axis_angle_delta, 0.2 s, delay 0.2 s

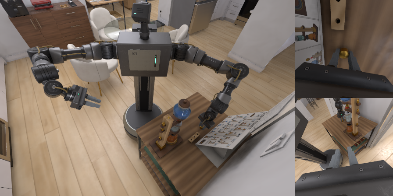R 485 -247 379, -7 80 -60, 100 8 0, 24. L 431 457 17, 0 1 -100, -88 -47 -1, 27. Base. Camera 921 3 953, -64 2 -77, 1 100 2

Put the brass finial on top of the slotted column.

right position: 0.0 0.0 0.0
left position: 0.3 -0.3 2.4; gripper: 2.0
base: 0.0 0.0 0.0
